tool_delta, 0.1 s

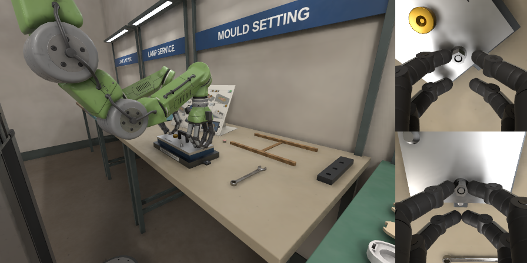R 6 255 674, 0 100 0, 76 0 65, 12, tips 19 -14 147, 18 14 146, -18 8 144, -18 -8 144. L -143 253 882, 0 100 0, -99 0 13, 20, tips 19 18 146, 18 -18 146, -18 -17 146, -18 18 147. Base. Camera 325, -1 29 96, 100 3 0

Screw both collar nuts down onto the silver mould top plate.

R500502500500500486503t500498500i500501500m500503500r500497500 L502508500500500442499t500499500i500500500m500500500r500500500 B500500500
